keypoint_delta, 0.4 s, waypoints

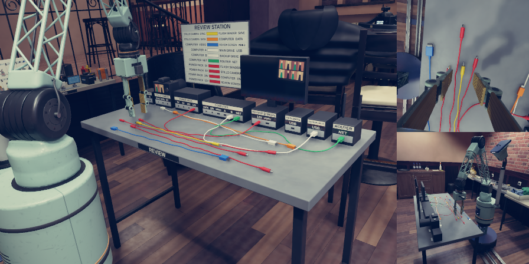R -308 393 1371, 0 100 1, 66 -1 75, 56. Base. Camera 466, -3 36 93, 100 8 0

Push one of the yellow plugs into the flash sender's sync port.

R499536500524500528475500473 B500500500
